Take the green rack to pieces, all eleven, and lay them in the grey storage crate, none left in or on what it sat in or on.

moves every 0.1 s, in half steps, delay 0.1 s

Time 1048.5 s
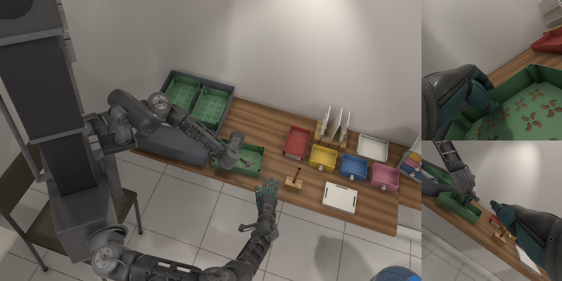C552 R571849444512587547521452585030t556604574i527644597m504653602r482645597e519775337 L552868531512589544475545414016t515469625i521437625m504437625r488437622e462805525

Lt500495500i500505500m500505500r500506500
Lt500495500i500506500m500505500r500506500
Lt500495500i500506500m500505500r500506500
Lt500494500i500506500m500505500r500506500
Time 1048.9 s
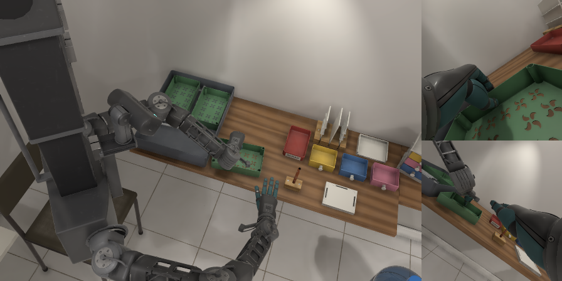C552 R571849444512587547521452585030t556604574i527644597m504653602r482645597e519775337 L552868531512589544475545414006t515464625i521442626m504442625r488443622e462805525

Lt500499500i500501500m500506500
Lt501490496i500507497m500502498r500503499
Lt503473488i499516493m501505496r501505498
Lt505459477i498523489m501509494r501507497
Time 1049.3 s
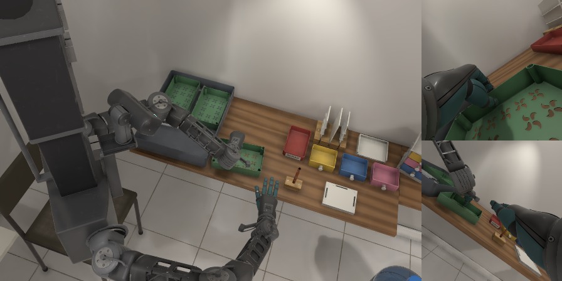C552 R572849444512587547521451585030t556604574i527644597m504653602r482645597e519775337 L552868531512589544475545414001t515463625i521445626m504447626r487447623e462805525

Lt506457474i498524487m501511494r501507497
L500498500t506459475i497525487r501508496
L501492501
L503484500i498525487
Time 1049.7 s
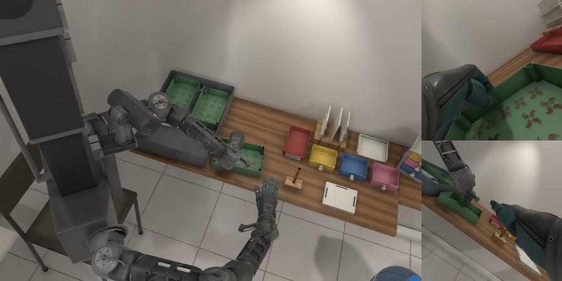C552 R572849444512587547521452585030t556604574i527644597m504653602r482645597e519775337 L552868531512589543475545414000t516459624i521446625m505447624r487448622e462805526

L504468499501500499500
L504450499e497468506
L504428501e499460507
L503414500r501504499e496456510
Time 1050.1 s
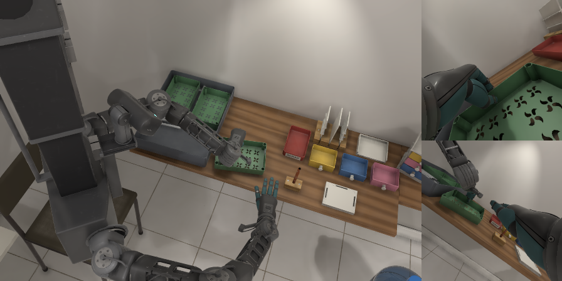C552 R571848444512587547521452585030t556604574i527644597m504653602r482645597e519775337 L553859531513589544475545414000t516459624i521446625m505449624r488451620e462798527

L501408499e493458510
L500412500m500507497r500501500e491454508
L500434500
L500458500
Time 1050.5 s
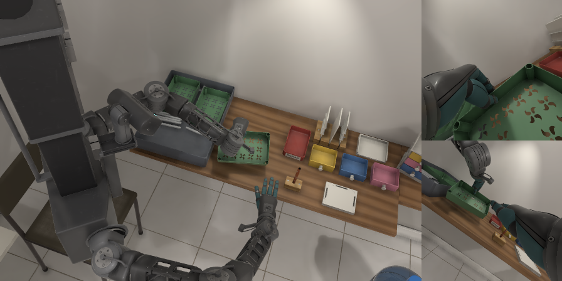C552 R571849444512587547521452585030t556604574i527644597m504653602r482645597e519775337 L553842531513589544475546415000t516459624i521447625m505449623r488452621e461791529

L501482499
Lt504459475r501503499
L500500500
hold
